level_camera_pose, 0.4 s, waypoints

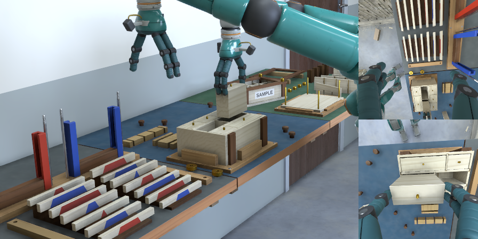R 145 395 1773, 1 100 1, -59 1 -80, 102, tips 0 -61 145, 12 58 146, -12 58 147. L -79 270 1450, 0 100 0, -70 0 71, 126, tips 0 75 145, 12 -74 147, -12 -74 147. Base. Camera 598, -1 27 96, 100 5 0
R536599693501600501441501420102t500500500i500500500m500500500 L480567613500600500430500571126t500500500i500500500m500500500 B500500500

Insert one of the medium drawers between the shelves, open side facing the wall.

R536600693498600502441501419087t500519501i500483501m500485501
